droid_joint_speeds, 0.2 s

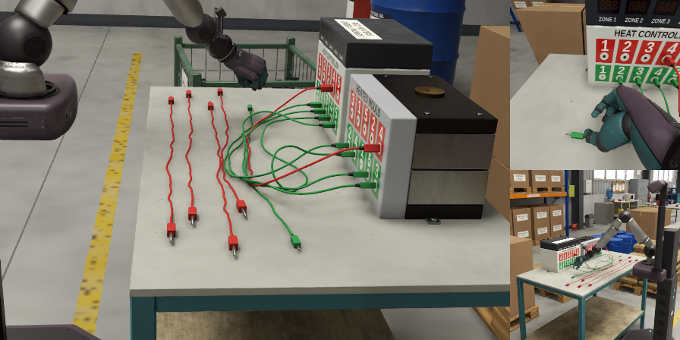R joints -34 39 -5 102 20 -11 36, 586 319 82, 15 55 -82, 97 -25 0, 12, tips 15 27 124, 15 66 125, 7 43 74, -10 40 66, -21 39 60. Torso joints 680. Base. Camera 357 -1601 574, 12 93 -36, 99 -11 5

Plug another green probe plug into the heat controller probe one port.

[0.62, 0.28, 0.63, -0.07, -0.68, -0.11, -0.11, 0.87, 0.000, 0.000, 0.000, 0.000, 0.000, 0.000, 0.000, 0.000, 0.000, 0.000, 0.000, 0.000, 0.000, 0.000, 0.000, 0.001, 0.000, 0.000, 0.00]
